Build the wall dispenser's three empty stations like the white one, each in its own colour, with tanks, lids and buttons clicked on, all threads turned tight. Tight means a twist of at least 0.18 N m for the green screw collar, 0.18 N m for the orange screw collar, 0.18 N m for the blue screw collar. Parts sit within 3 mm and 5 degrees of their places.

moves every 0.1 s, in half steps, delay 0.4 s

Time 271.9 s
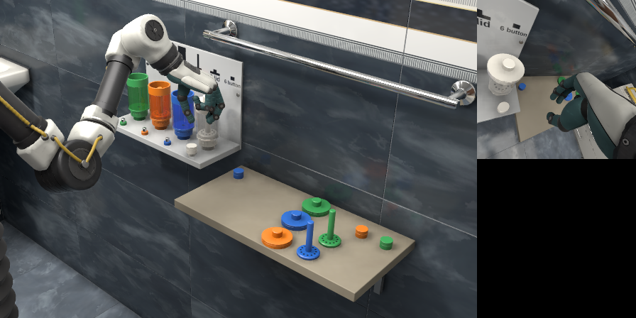C527 R484640573504600501599496513024t515527624i524567626m507567626r490540566l479539559e426640513

R585532427498512501500
R585532427500512500500
R584532425500512500500
R583530424500512500500
R582526420500512500500
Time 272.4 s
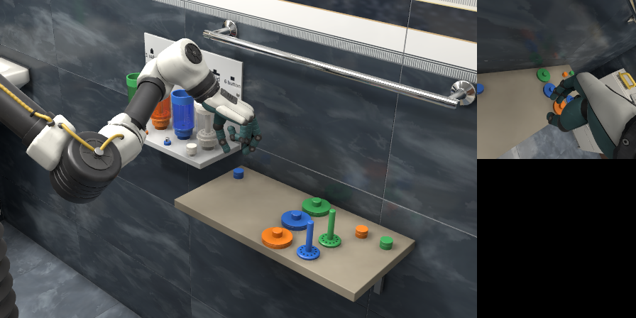C527 R505648553503600500600497498024t515527624i524567626m507567626r490540566l479539559e442624484

R577522416500510500500
R576520412500510500500
R565514417500508503500
R553510431500508503500
R533504457
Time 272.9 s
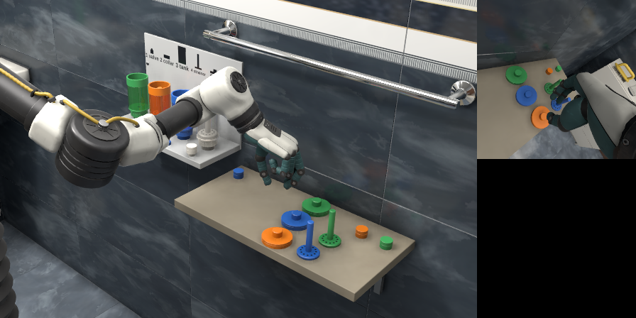C527 R528657532501600500599499487024t515527624i524567626m507567626r490540566l479539559e448610473

R513502480
hold
hold
hold
hold
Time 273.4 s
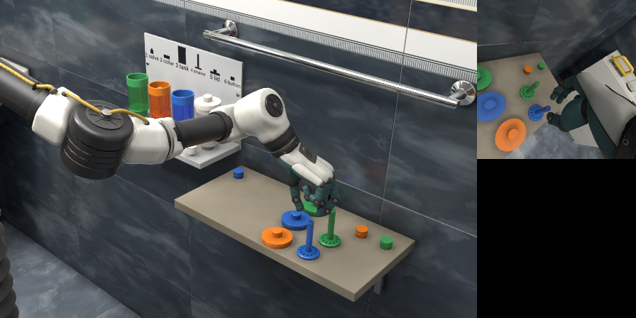C527 R542661516499600500598501481024t515527624i524567626m507567626r490540566l479539559e450605473

R496516501500502497500
R496532501
R494536499
R496524501
R497512500
hold
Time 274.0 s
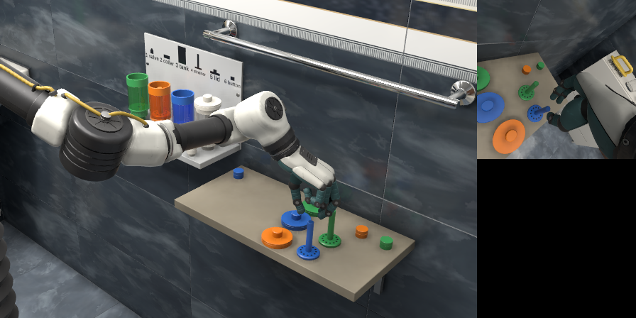C527 R542662515500600500598500481024t515527624i524567626m507567626r490540566l479539559e450607473

hold
Rt500504500i500494500m500494500
hold
R497498500t500504500i500494499m500494499
Rt500504500i500494499m500494499
Rt500504500i500495500m500495500
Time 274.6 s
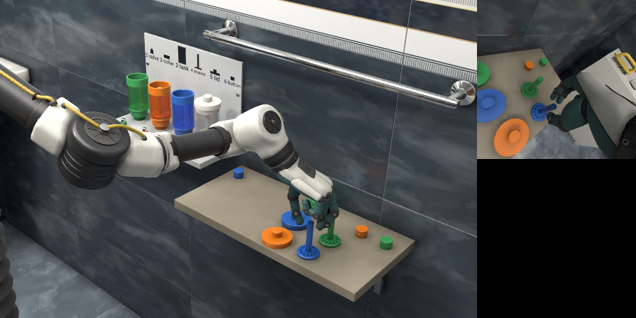C527 R542668515500600500598500480024t515527624i524567626m507567626r490540566l479539559e448612476

Rm500496500
Rt500504500
Rt500501499
Rt500505499i499497499m499497499r500501499l500501499
Rt501509497i499495498m499495498r500500497l501500497
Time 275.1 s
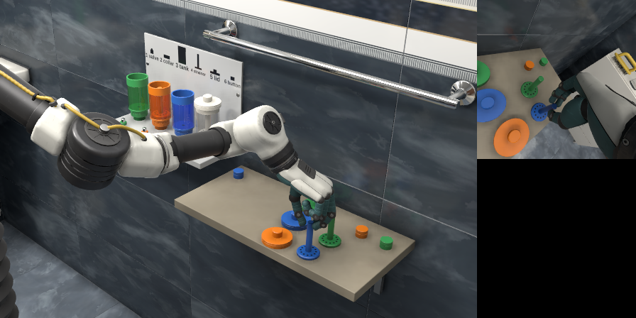C527 R542669515500600500598500480010t515533624i524558625m507558625r490540566l479539559e448612476

Rt501511497i499495498l501501497
Rt501511497i499494498m500494498r500500497
Rm500495498r500500497l501501498
Rl500500498
Rr500500497l500500498
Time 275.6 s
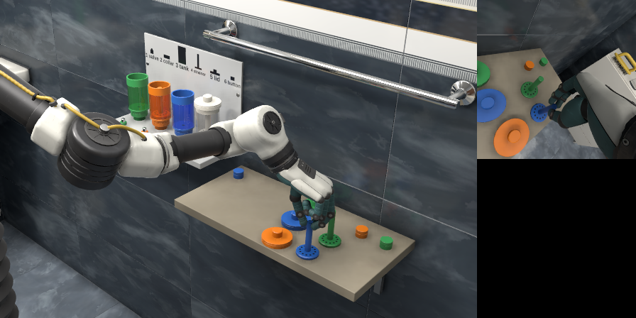C527 R542669515500600500598500480006t515535624i524556625m506556625r490540565l479539558e448612476

Rr500500497l500500498
R494486502
R491472505500498500500r500501497l500501498
R484458515500496500500
R472450529500492500500
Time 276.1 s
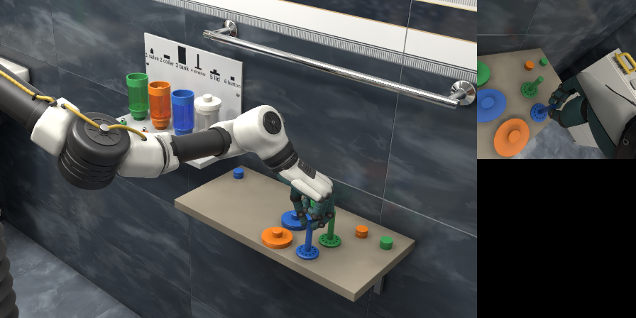C527 R542669515500600500598500480004t515536624i524555625m506555625r490540560l479540554e448612476

R465454537500490500500
R466464534500490500500t500510497r499501499l500501499
R475478524
hold
R495494504500498500500r500502499
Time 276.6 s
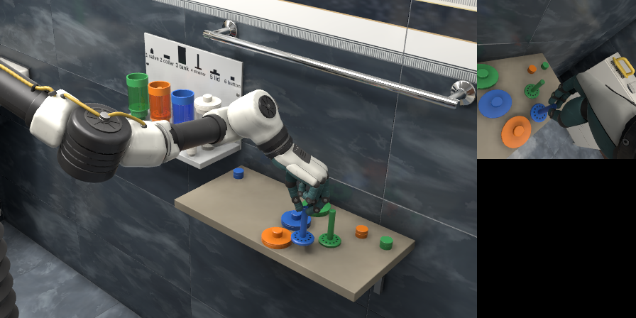C527 R539661519501600500599499484004t515536624i524555625m506555625r490541557l478541552e449606472

hold
hold
R481486517500494500500
R463474541500486500500
R446462564500480500500
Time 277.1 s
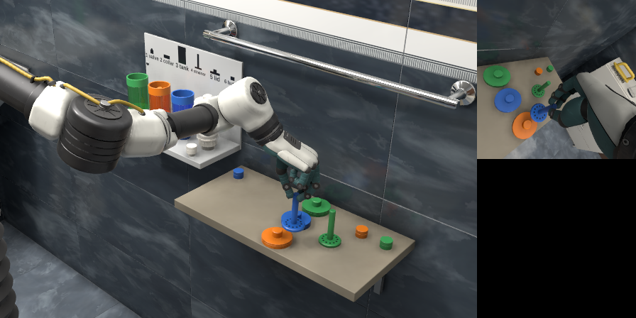C527 R535658523501600500599499488004t515536624i524555625m506555625r490543556l478542551e451601469

R437456576500476500500
R433452584500474500500
R433452584500472500500
R433454587501472502500
R433454584500472500500
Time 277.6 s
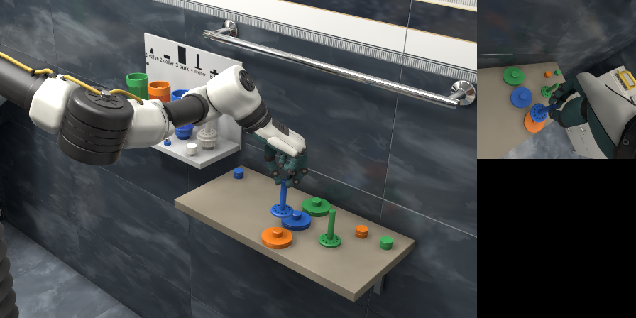C527 R528653533501600500600499498004t515536624i524555625m506555625r490543556l478542551e452597468

R430454586500472500500
R431454584500472500500
R426456582500470500500
R423458577500468500500
R415462570500466500500
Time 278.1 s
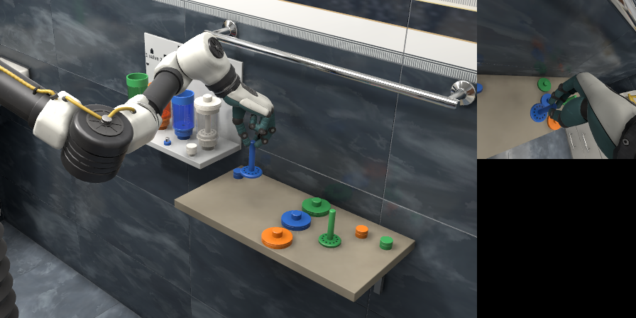C527 R512642553501600500598499522004t515536624i524555625m506555625r490543556l478542551e450609476

R410462567500464500500
R406464562500462500500
R406464562500462500500
R406464562500462500500
R406464562502462499500
